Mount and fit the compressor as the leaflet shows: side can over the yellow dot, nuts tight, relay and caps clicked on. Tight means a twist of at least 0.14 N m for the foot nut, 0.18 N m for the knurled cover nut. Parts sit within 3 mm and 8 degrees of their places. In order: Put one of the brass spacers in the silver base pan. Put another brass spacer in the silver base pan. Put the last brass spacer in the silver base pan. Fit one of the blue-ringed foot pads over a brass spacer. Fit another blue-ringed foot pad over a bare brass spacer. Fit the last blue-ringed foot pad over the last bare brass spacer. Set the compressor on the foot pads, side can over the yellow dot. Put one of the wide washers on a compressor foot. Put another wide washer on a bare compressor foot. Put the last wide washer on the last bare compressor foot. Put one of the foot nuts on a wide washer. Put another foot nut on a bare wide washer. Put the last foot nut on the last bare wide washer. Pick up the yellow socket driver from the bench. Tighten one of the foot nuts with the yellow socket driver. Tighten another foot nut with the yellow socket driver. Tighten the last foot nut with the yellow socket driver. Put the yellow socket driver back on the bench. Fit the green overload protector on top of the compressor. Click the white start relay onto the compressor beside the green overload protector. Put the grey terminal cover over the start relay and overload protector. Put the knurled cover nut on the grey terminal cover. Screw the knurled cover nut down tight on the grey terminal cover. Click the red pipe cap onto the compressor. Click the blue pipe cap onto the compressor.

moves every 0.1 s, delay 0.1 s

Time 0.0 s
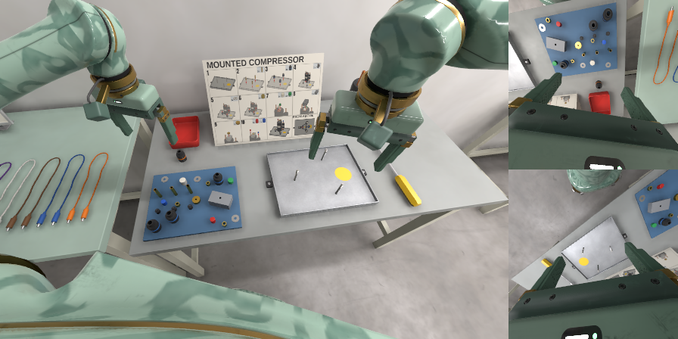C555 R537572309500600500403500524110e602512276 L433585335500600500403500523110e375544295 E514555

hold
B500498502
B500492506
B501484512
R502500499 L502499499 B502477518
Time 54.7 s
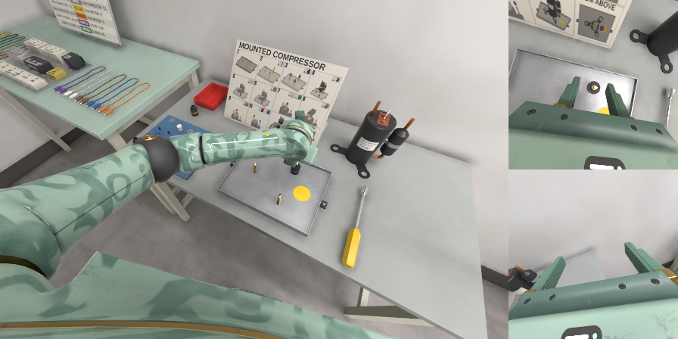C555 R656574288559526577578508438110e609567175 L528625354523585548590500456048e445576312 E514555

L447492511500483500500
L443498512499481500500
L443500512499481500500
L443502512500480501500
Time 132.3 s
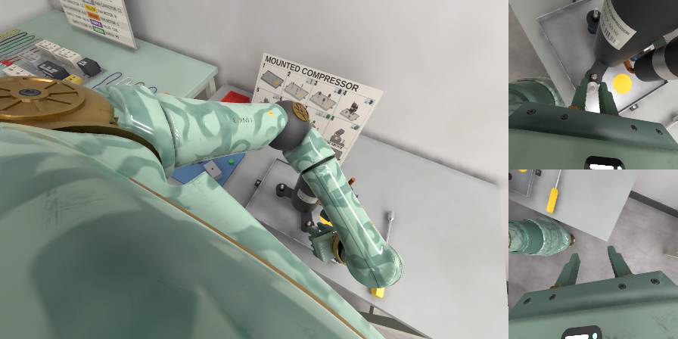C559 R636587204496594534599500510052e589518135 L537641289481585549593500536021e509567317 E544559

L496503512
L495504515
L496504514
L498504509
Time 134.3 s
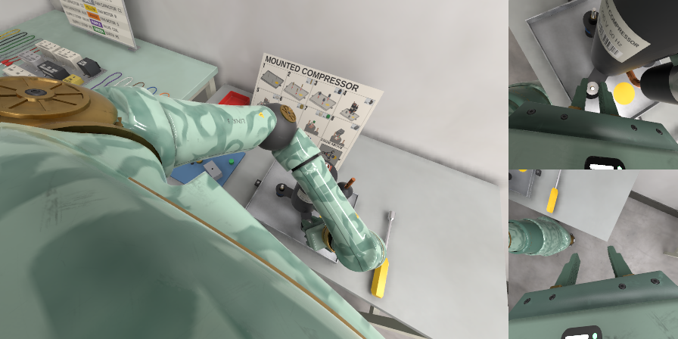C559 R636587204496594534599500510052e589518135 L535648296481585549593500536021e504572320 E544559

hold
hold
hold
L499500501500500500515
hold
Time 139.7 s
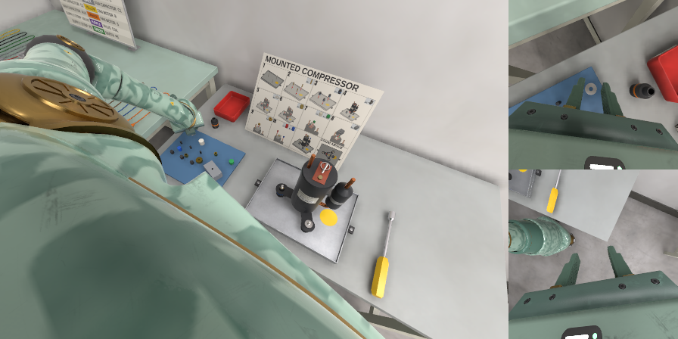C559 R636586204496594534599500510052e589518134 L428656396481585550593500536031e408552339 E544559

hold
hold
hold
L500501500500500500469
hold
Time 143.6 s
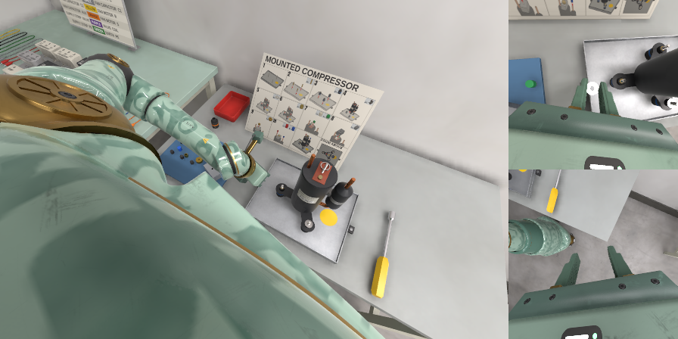C559 R636586204496594534599500510052e589518135 L503639332540585534565500424021e423562343 E544559

L521508478500511500500
L511506488
L504502495500502499500
hold
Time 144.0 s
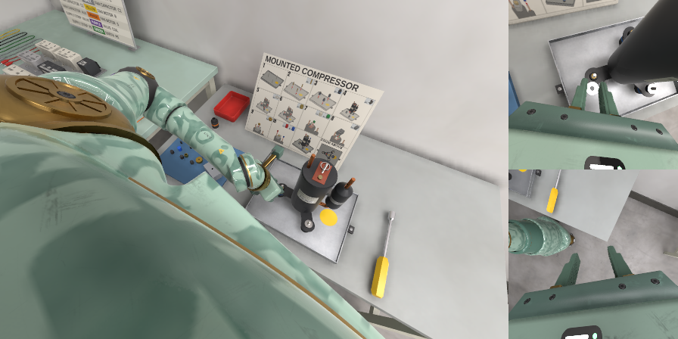C559 R636587204496594534599500510052e589518135 L513641322545585527551501414021e431568343 E544559

hold
L505501504
L511503508e511498504
L514503509e513499504
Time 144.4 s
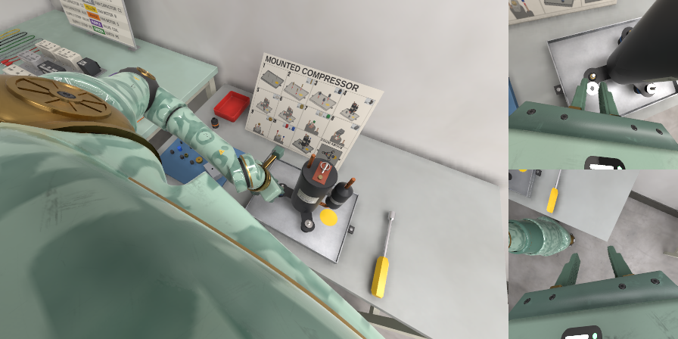C559 R636586204496594534599500510052e589518135 L514641322546585527551500414021e432568343 E544559

L513503508
L507503504
L502502502
L500502500
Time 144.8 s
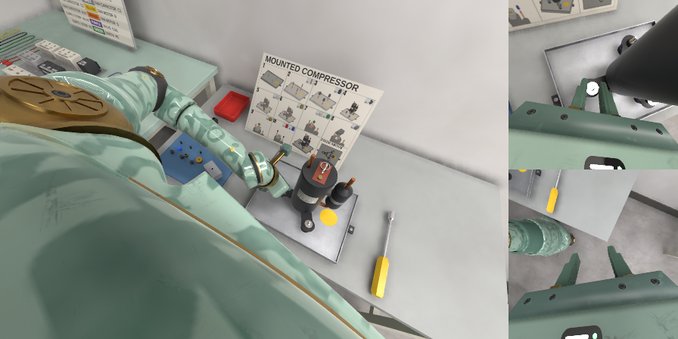C559 R636587204496594534599500510052e589518135 L519643326546585527551500414021e436569345 E544559

L500502500
L500502500
L499503500
L499504500
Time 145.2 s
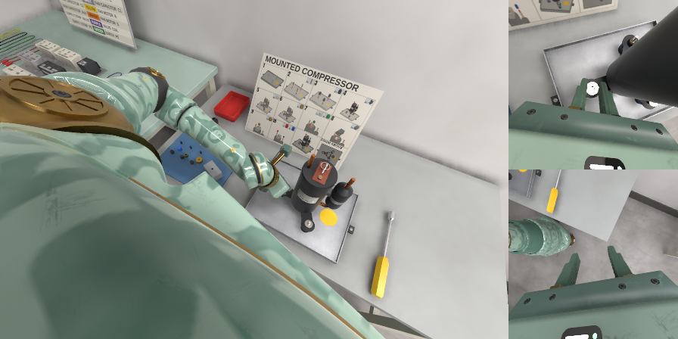C559 R636587204496594534599500510052e589518135 L519644326546585527551500414021e436569344 E544559

L500504499
L500503500
hold
hold
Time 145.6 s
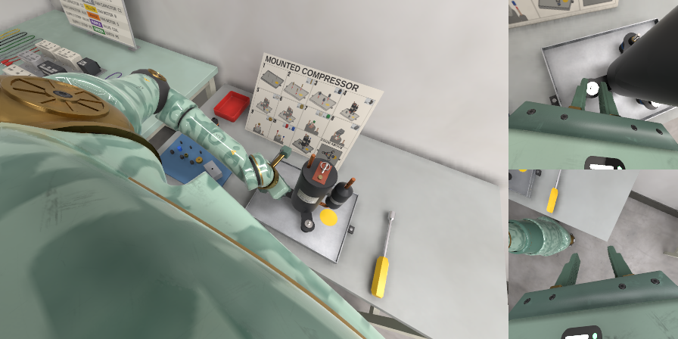C559 R636587204496594534599500510052e589518135 L519646326546585527551500414021e437570344 E544559

hold
L500502500
L500504500
L499506500
L499506500
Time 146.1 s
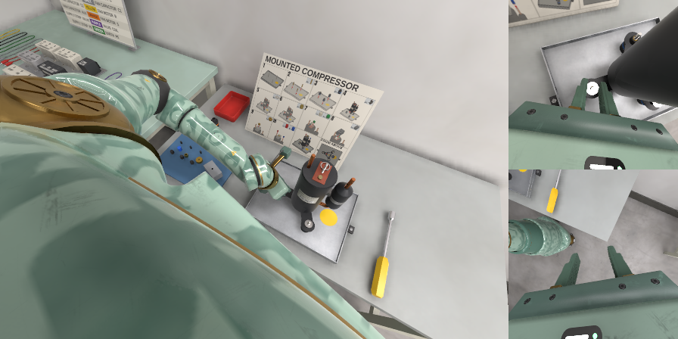C559 R636587204496594534599500510052e589518135 L519647326546585527551500414021e437570344 E544559

hold
L500501500
hold
hold
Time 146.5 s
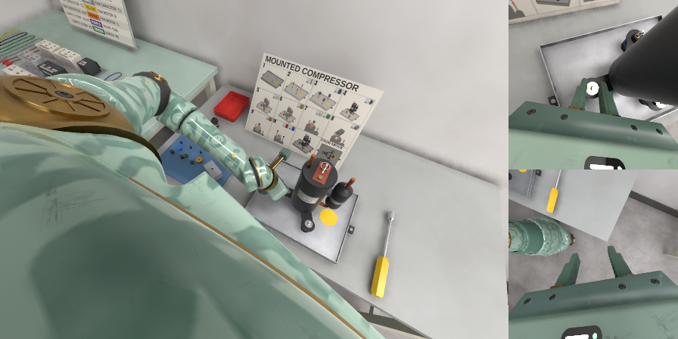C559 R636586204496594534599500510052e589518135 L519648326546585527551500414021e437571344 E544559

L500500500500500500515
hold
hold
hold
L500497500
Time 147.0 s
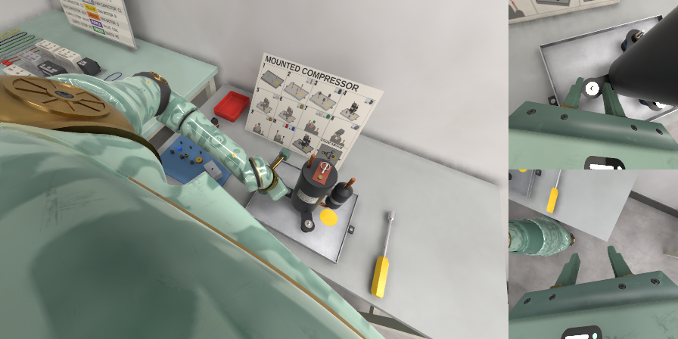C559 R636587204496594534599500510052e589518135 L519648326546585527551500414036e437571343 E544559

L499487500
L497477501500498500500
L490479505499491500500
L484487510499484501500
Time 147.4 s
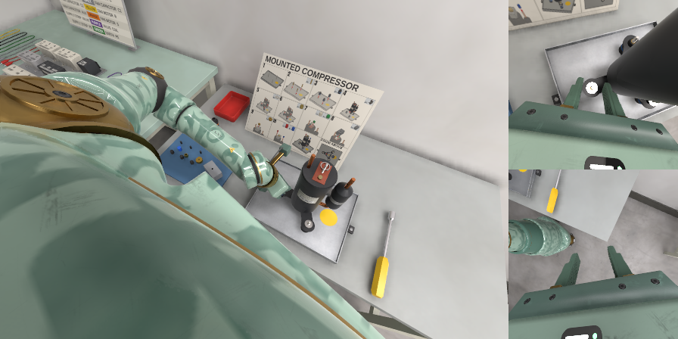C559 R636587204496594534599500510052e589518135 L518642326545585528553500415036e436569344 E544559

L480494512500481501500
L480497512500480501500
L480499512500480500500
L480500512500480500500
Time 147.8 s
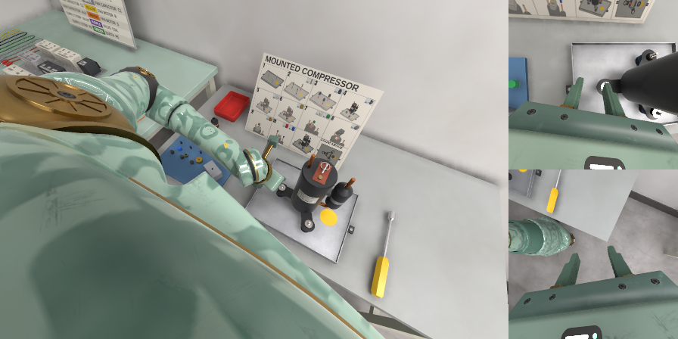C559 R636586204496594534599500510052e589518135 L510639331535585539574500433036e432568344 E544559

L479501512500481501500
L479501512500481501500
L480501511500480500500
L480501510500480500500
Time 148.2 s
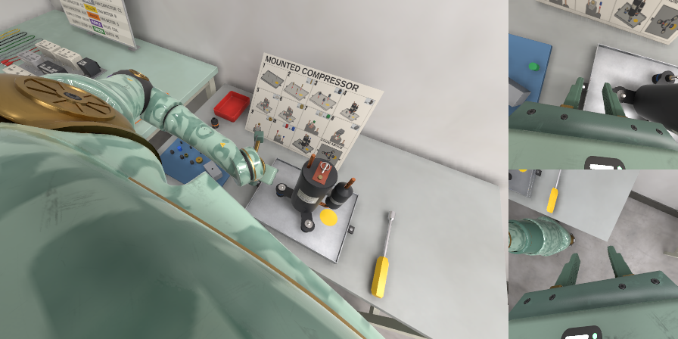C559 R636586204496594534599500510052e589518135 L501640336523586546590500457036e428569342 E544559

L481501509499480501500
L481501508499480501500
L482500507499481501500
L483501505500481500500
